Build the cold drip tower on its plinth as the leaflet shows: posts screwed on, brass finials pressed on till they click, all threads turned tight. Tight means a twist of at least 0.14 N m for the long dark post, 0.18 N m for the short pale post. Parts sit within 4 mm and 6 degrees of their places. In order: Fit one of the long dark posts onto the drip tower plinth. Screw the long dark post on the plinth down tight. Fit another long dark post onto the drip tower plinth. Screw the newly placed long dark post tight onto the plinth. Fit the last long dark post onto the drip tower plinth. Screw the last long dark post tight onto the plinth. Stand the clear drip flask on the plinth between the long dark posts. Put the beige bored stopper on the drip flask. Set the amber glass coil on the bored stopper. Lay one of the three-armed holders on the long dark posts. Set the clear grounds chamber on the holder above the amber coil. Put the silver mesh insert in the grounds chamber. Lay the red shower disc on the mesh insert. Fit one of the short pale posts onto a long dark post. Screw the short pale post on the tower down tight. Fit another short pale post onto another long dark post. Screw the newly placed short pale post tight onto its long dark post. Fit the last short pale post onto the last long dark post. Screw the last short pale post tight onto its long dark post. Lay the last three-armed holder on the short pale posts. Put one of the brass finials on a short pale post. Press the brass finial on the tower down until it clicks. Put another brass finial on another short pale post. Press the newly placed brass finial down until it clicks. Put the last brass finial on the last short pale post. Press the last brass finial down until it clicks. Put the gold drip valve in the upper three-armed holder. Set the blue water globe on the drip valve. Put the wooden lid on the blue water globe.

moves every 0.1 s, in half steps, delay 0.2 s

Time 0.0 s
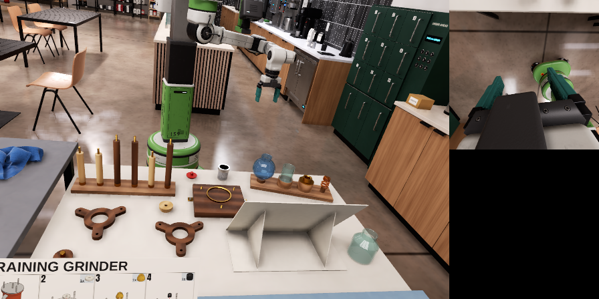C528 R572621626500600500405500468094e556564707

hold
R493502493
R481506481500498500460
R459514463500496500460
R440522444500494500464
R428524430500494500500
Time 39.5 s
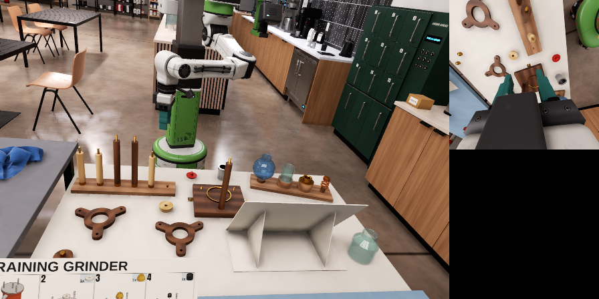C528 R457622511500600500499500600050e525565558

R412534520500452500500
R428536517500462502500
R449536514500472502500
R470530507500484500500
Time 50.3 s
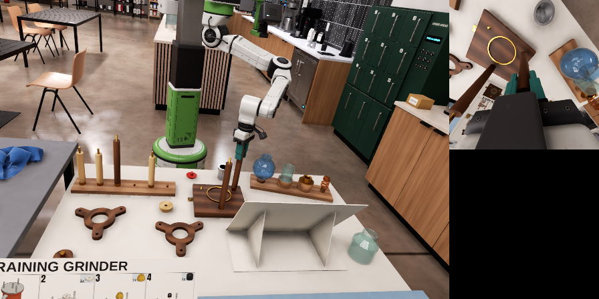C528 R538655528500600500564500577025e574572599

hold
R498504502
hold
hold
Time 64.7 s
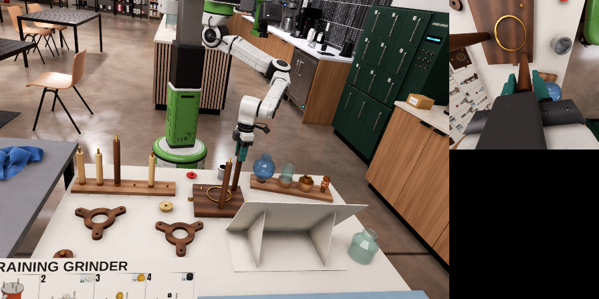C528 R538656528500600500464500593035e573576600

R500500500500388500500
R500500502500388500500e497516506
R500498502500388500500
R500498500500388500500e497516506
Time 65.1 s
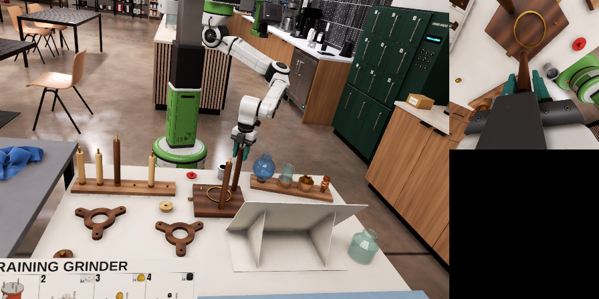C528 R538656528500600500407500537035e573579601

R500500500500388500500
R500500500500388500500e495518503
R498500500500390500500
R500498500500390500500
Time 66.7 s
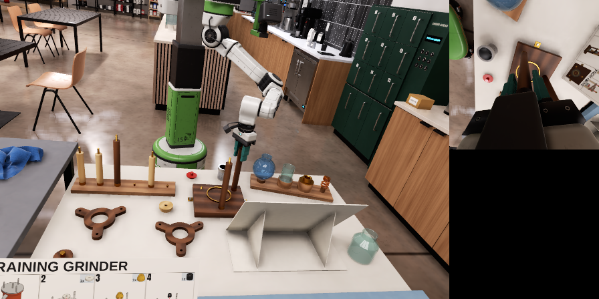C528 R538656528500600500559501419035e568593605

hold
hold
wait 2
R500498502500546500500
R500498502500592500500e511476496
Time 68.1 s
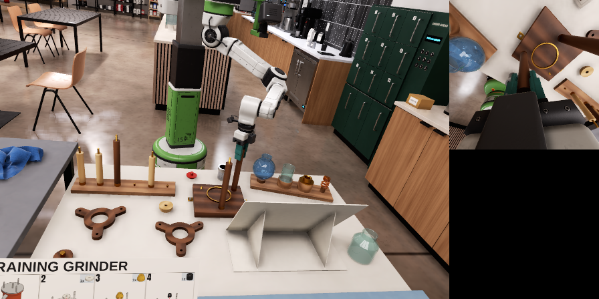C528 R538656528500600501435500424025e571585603

R498500498498610500500e504480490
R498500498498610500500
R498500498498610500500
R498500498498610500500e503482494
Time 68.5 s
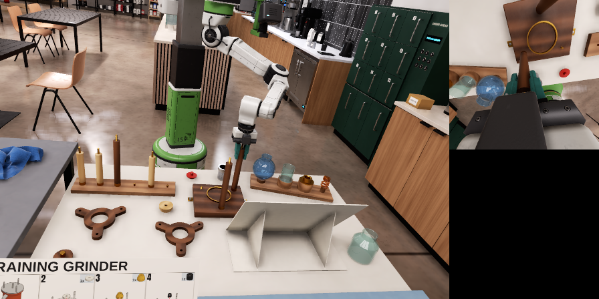C528 R538656528500600501400500496025e572581601

R498500498498610500500
R498500498498610500500
R496500499498610500500e503484496
R496500499498610500500
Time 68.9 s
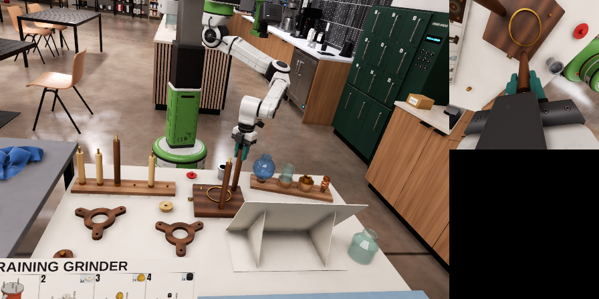C528 R538656528500600501428500570025e573577600

R496500499500610500500
R496500499500606500500e501488496
R496500499500590500500
R496500501500574500500
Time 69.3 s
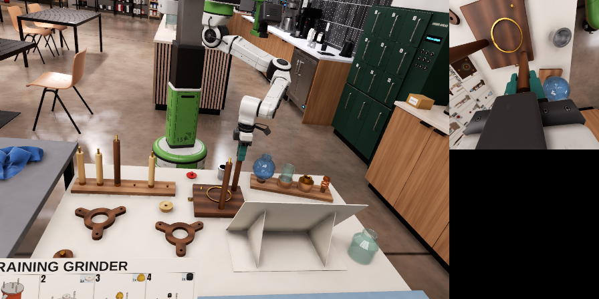C528 R539656528501600500501500600025e573574599

R498500500500564500500e500492498
R500500500500564500500
R498498500500564502500
R498498500500562502500
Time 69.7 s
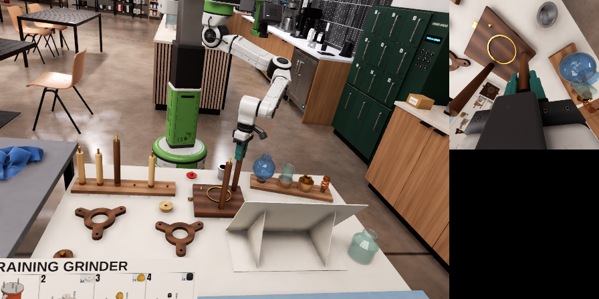C528 R538656528501600500555500584026e573572598

R498498498500562500500e499490494
R498500498498560500500
R498500500498538500500
hold
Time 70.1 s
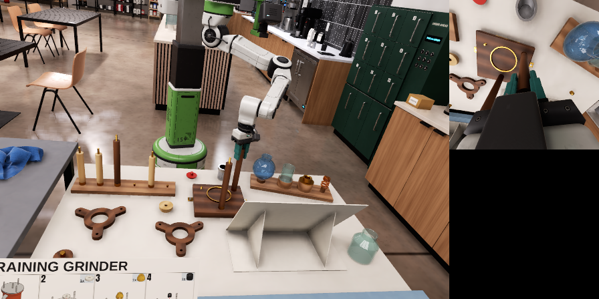C528 R538656528500600500586500551026e573571598

R498498500500504502500
hold
hold
R498498500500502500517
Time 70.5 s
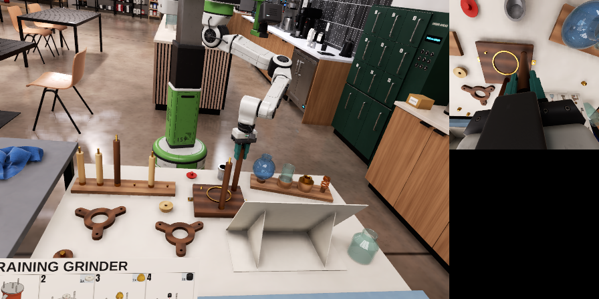C528 R538656528500600500593500537025e574571598

hold
hold
hold
hold
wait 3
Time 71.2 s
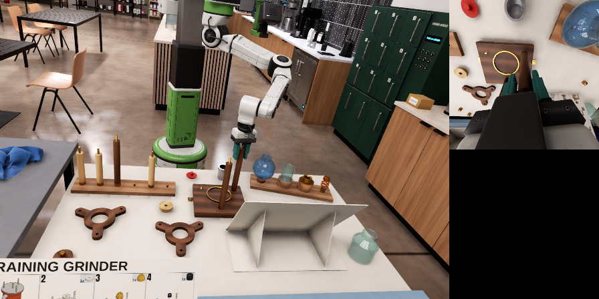C528 R538656528500600500593500536038e573571598

hold
hold
R500484500
R500464500
R500434500
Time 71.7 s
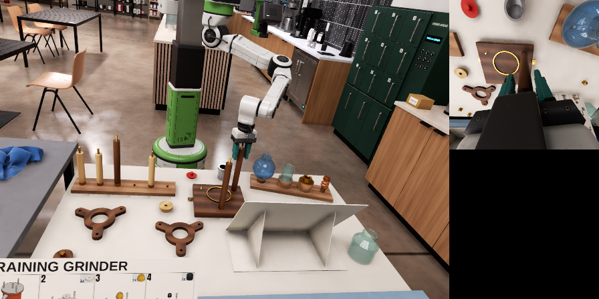C528 R538656528500600500593500536042e573571598

R494412501500498500500e510446502
R474404498500490500500e505440495
R452408494500480500508e495450483
R428424492500470500500e483462469
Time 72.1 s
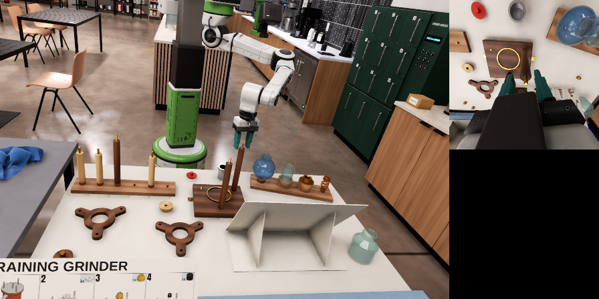C528 R537641528500600499593500538042e575563598

R412440492502462500500e473466455
R400458490502458500500e463474443
R396468489500456500500e457488442
R395474487500454500500e453490442
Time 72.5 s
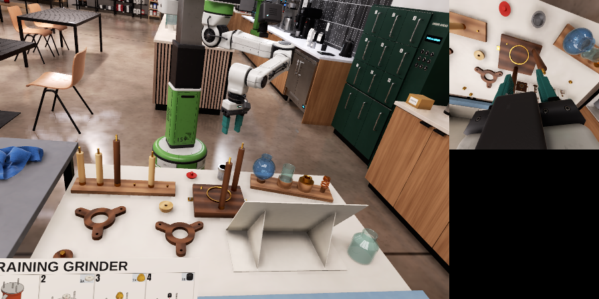C528 R521626526500600500581500558050e572554592

R392484489500454502500e445494440
R392488489500452500500e439492439
R392490489500452500500e435500441
R390494488500454500500e428502442
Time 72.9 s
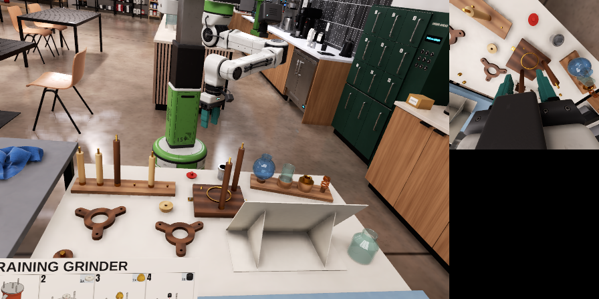C528 R498621524500600500557500582050e561551579

R390500488500454502500
R390504488500452502500e421504449
R392504489500452500500e413504451
R390506488500454500500e410504455
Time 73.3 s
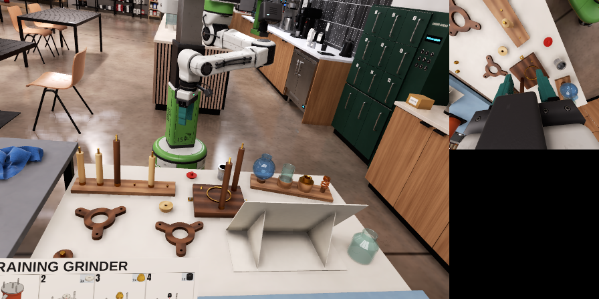C528 R475620521500600500525500597050e546552567

R390508488498454500500e409508459
R392510489498454500500e404508466
R392516489500454500500
R394520489500454502500
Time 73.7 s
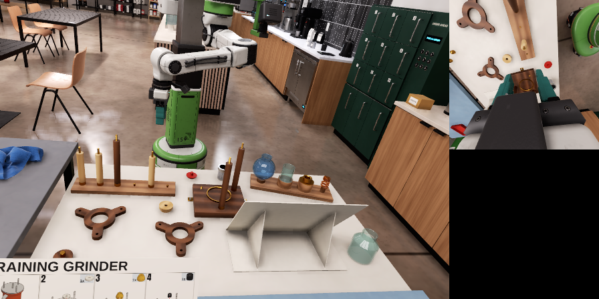C528 R451622519501600500491500600050e526553557

R394522489498454502500e397516483
R398526490498456500500e398514492
R404530491500458500500e399522498
R422534493500466502500e418526503
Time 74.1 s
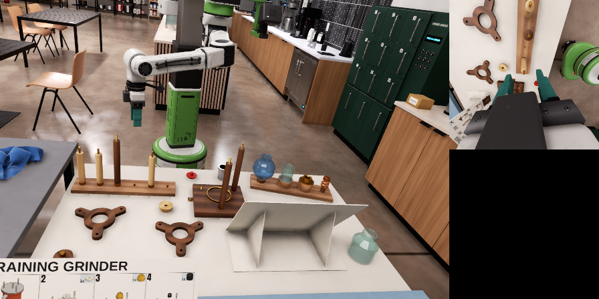C528 R428626517501600500457500591050e504556553

R442536495498474502500e437520504
R466528495498484500500e463518506
R484522497e477512502
R494512499e495506503
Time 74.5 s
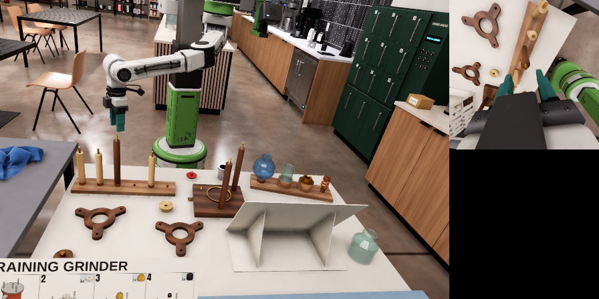C528 R413634515501600500438500578050e486561553

hold
hold
R502500500500500500500
hold
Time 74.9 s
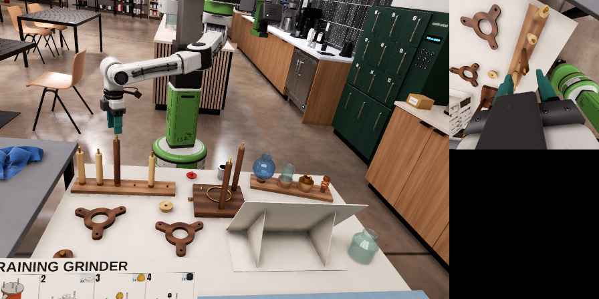C528 R411636515501600500437501577050e483562554

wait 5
R503510505
R505524507
R505542505
R502552500
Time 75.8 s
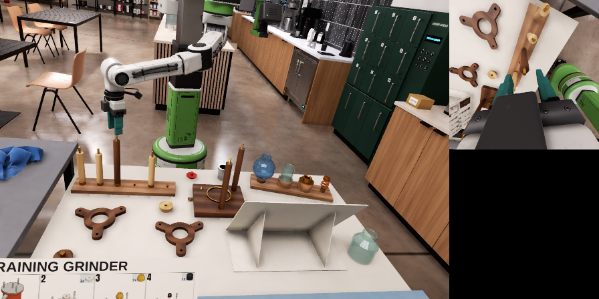C528 R412637516501600500437501577050e483563554

R500558500
R498556502500500502500
R500554502
R502550500e487524504
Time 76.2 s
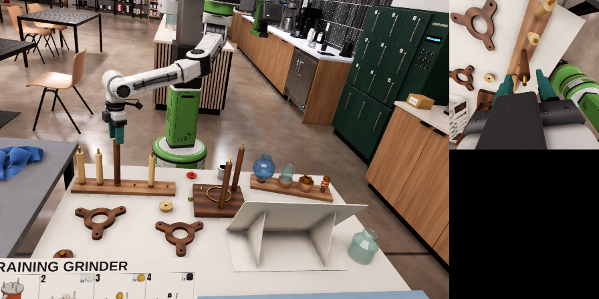C528 R412649516500600500437500577050e483569555

R500538500
R500524500500500500500
R500510500
hold
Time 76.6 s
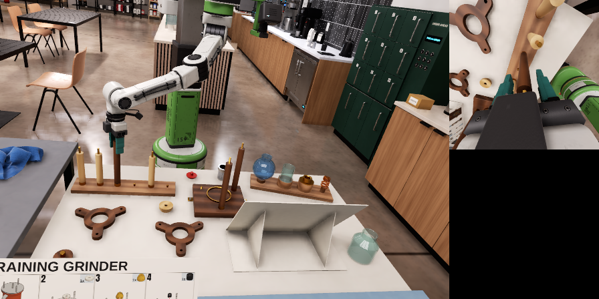C528 R413658516500600500437500577050e481575556

hold
R500498500500500500460
R500498500500500500460
R500500500500500500460
hold
R500500502500500500460
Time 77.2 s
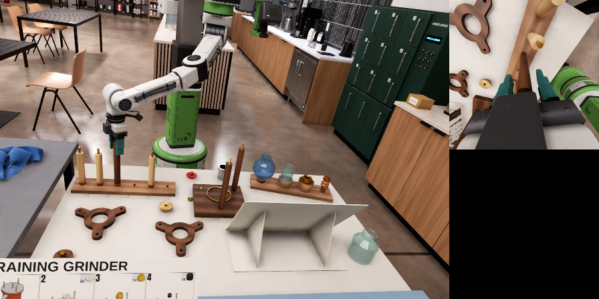C528 R413659516500600500437500577050e480576556

R500498500500500500467
R500498500
hold
hold
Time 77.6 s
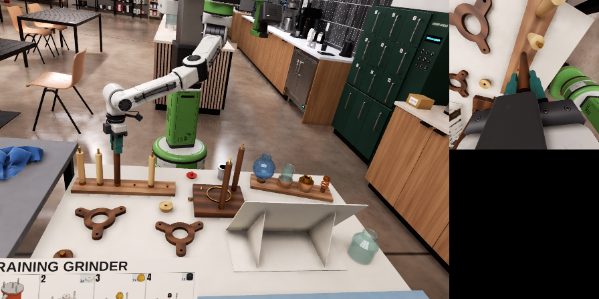C528 R413659516500600500437500577025e480576557

hold
R500484500
R500466500
R504452499500496500500
R511448496500490500500
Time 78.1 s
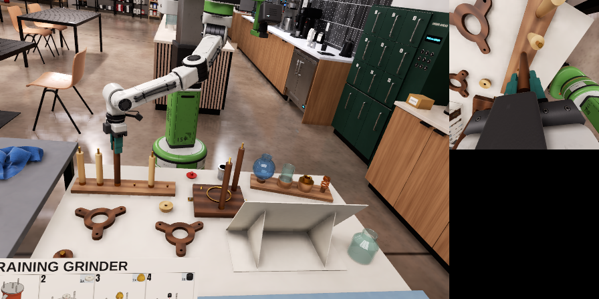C528 R412658516500600500437500577025e480575556

R531448481500472500500
R554454466500452500500e544470491
R578462458500432500500e558472491
R592468458500418500500e570480495
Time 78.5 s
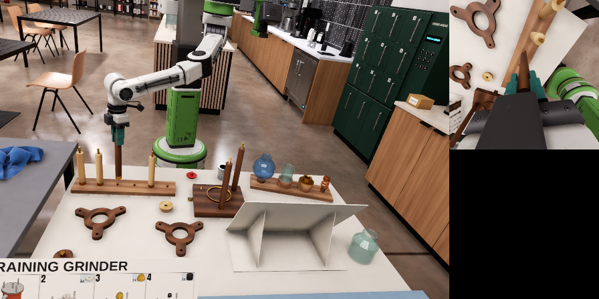C528 R415648514500600500429500571025e485570554

R599474461502412500500e575486500
R600478468502408500500e576488504
R601486478500406500500e578490507
R604488484500406500500e583488511
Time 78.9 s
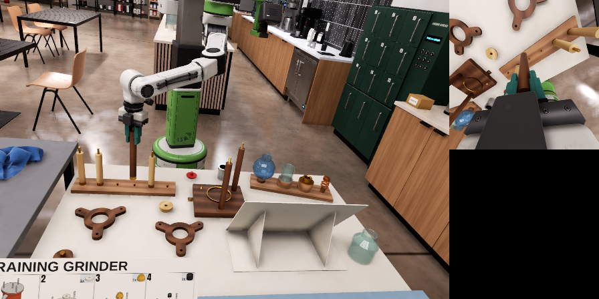C528 R434641505500600500402500521025e499565553

R604490495500408500500
R603494502500408500500
R601500514500406500500e585498526
R602502523502406500500e584494530
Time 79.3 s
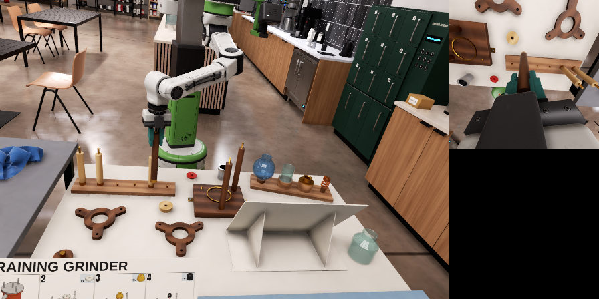C528 R456638501500600500412499453025e517563555

R602504531502406500500e589496539
R599510538500408500500e588500545
R590514543500418500500e581504548
R578518543502428500500e566506543
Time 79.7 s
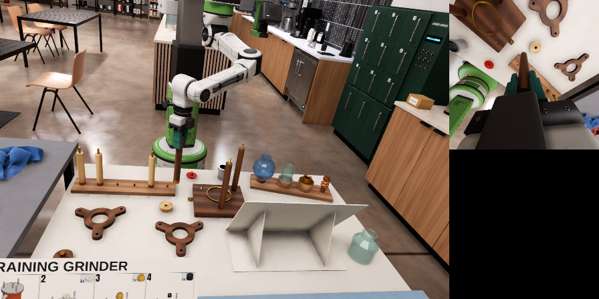C528 R478639506500600500462500407025e536562562

R561524536502442500500
R544526527500458500500
R527526519500476498500
R513520510500488498500
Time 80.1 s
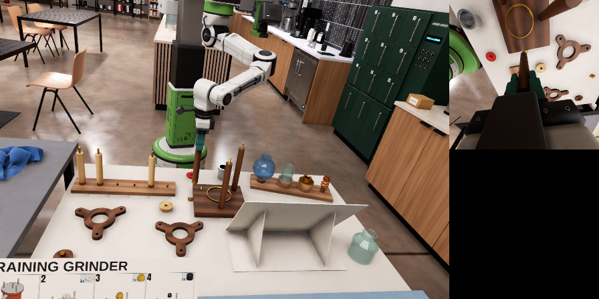C528 R495643514500600500516500401025e551564572

R504510503500496500500
hold
hold
hold
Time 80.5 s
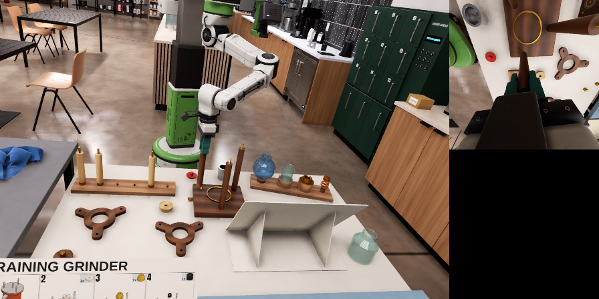C528 R499647517500600500528500404025e554566574

hold
R502502511
R507508521
R512512528
R512514528
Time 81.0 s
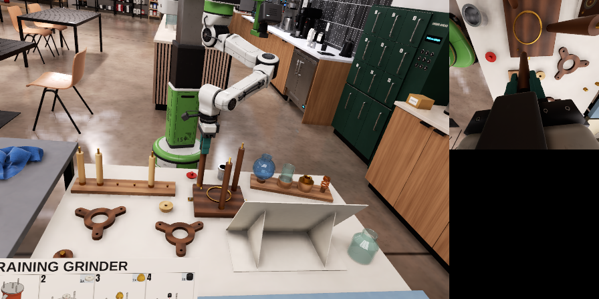C528 R499647517500600500527500404025e555567575

R509516522
R504518511e503504505
R501518504e498506500
R500518502e498506500
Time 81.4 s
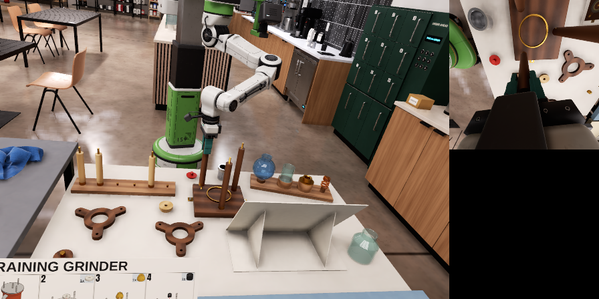C528 R502651523500600500527500404025e558568578

R500518502
R500514500
hold
R500504500
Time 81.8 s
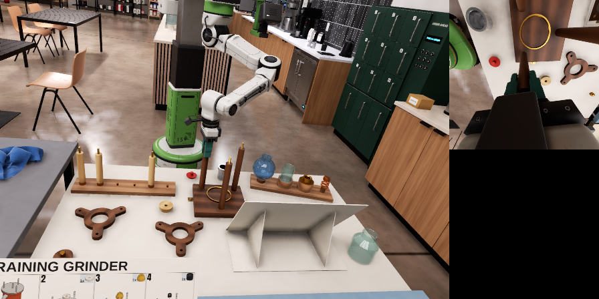C528 R502655523500600500527500404025e558570578

hold
hold
R500504500500542500500
R500504500500586500500e498496498
R500504500500604500500
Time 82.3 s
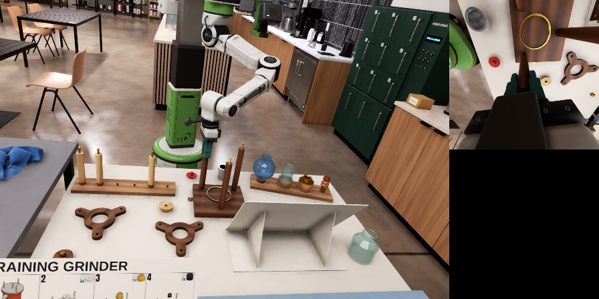C528 R502655523500600500524500403025e557570578

R500504500500606500500e499490496
R500506500500606500500
R500506500500606500500
R500506500500606500500e498494498
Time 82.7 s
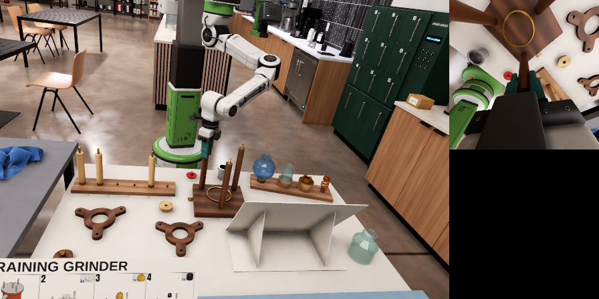C528 R502655523500600500451500413025e557568578

R500506500500606500500
R500506500500606500500e497494495
R500506500500606500500
R500506500500606500500e498494498
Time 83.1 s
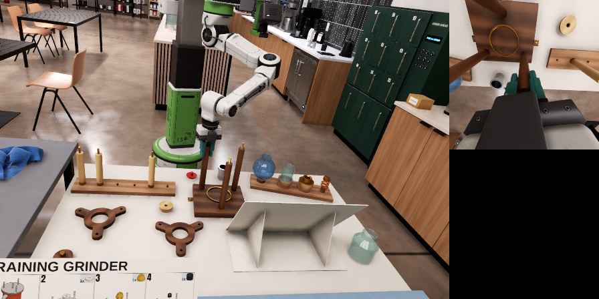C528 R502655523500600500404500472025e557567577

R500506500500606500500
R500506500500606500500
R500506500500606500500e498496498
R500506500500606500500
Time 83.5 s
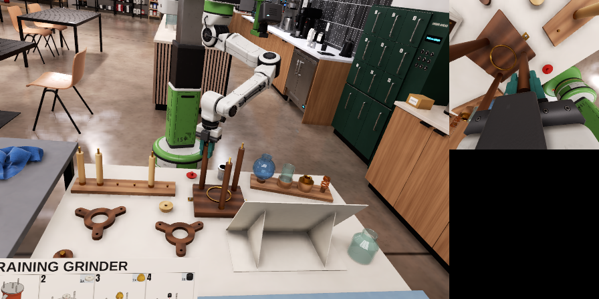C528 R502655523500600500412500547025e557566576

R500506500498606500500e498496498
R500506500498606500500
R500506500500606500500e500498500
R500506500500606500500
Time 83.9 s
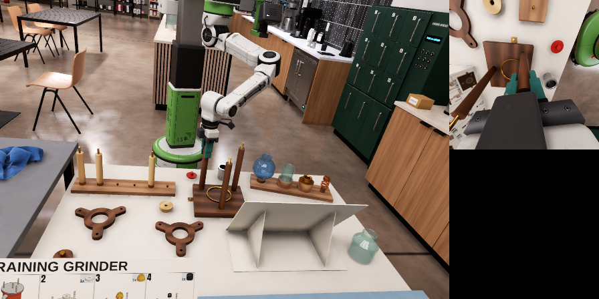C528 R502655523500600500470500596025e556564576

R500506500500606500500e498496498
R500506500500606500500
R500506500500606500500e500496500
R500506500500606500500
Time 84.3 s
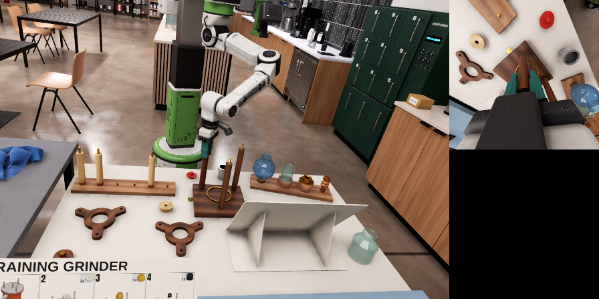C528 R502655523500600500546500589025e556564576

R500506500500606500500e500498500
R500506500500606500500
R500506500500600500510e500500500
R500506500500564500500
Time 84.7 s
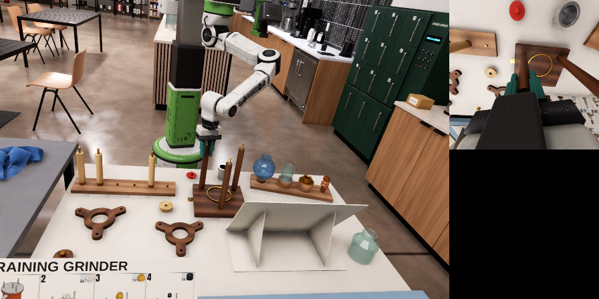C528 R502655523500600500595500531025e556563575

hold
hold
R500500500500492500500
R500498500500454500500
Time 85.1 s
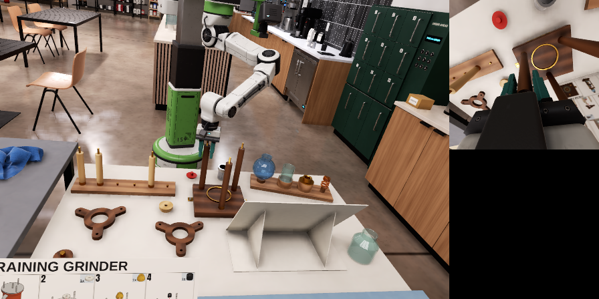C528 R502656523500600500600500494035e556563575

R500498500500414500500e502502502
R502498502500394500500e500498500
R500500500500390500500
R500500500500390500500e500502500
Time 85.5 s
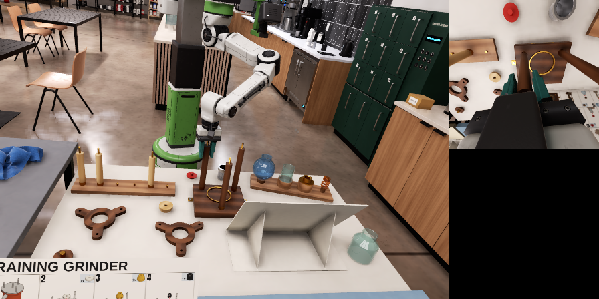C528 R502656523500600500593500536035e556564575

R500500500500390500500
R500498500498390500500e500502500
R500498502500388500500
R500498500500388500500e500502500
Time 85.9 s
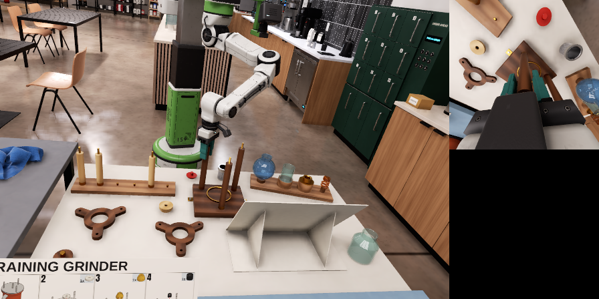C528 R502656523500600500538500593035e556564575

R500500500500390500500
R498500500500390500500e502504502
R500500500500390500500
R500500500500390500500e502502502
